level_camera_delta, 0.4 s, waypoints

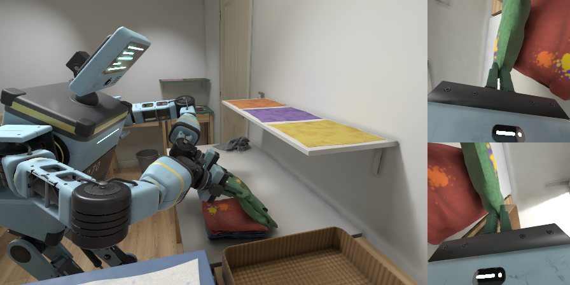R 72 422 705, 82 51 24, 51 -86 7, 7. L 51 425 832, 86 52 -4, -52 85 -7, 6. Base. Camera 598, 0 33 95, 100 1 0

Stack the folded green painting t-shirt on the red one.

R448548493499500509499 L447547493499500509498
